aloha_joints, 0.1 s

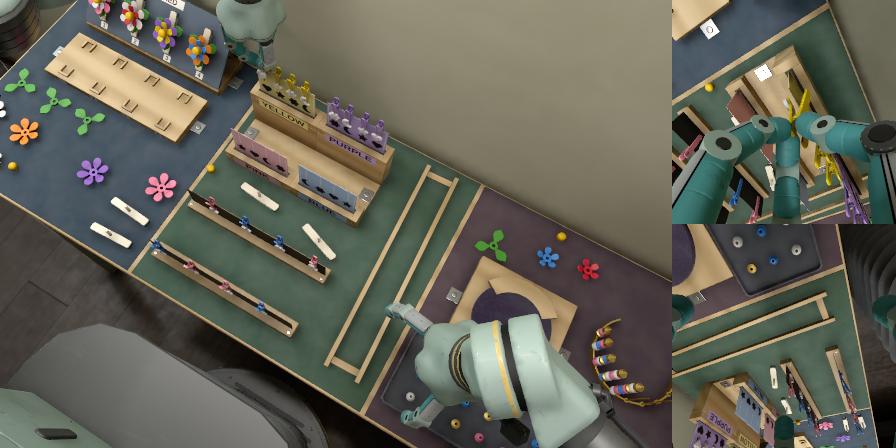R joints 78 60 -75 136 -126 105 94, 366 -219 199, 6 17 -98, -62 78 9, 135, tips 0 -76 146, 65 37 147, -65 38 146. L joints 102 23 -117 59 -98 93 4, 637 221 201, 0 3 -100, 100 1 0, 3, tips 0 18 144, 4 1 145, -6 0 145. Torso joints 414. Base. Camera 224 -139 897, 32 16 -93, 51 -86 3
[1.772, 0.396, -2.040, 1.030, -1.712, 1.617, 0.076, 0.02, 0.000, 0.018, 0.144, 0.004, 0.001, 0.145, -0.006, 0.000, 0.145, 1.359, 1.039, -1.316, 2.373, -2.199, 1.838, 1.641, 0.95, 0.000, -0.076, 0.146, 0.065, 0.037, 0.147, -0.065, 0.038, 0.146, 0.414, 0.000, 0.000, 0.000]

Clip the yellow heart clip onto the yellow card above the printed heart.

[1.746, 0.395, -2.037, 1.024, -1.718, 1.591, 0.088, 0.18, 0.000, -0.004, 0.131, -0.027, 0.016, 0.116, 0.024, 0.014, 0.118, 1.359, 1.039, -1.316, 2.374, -2.199, 1.838, 1.641, 0.95, 0.000, -0.076, 0.146, 0.065, 0.037, 0.147, -0.066, 0.038, 0.146, 0.414, 0.000, 0.000, 0.000]
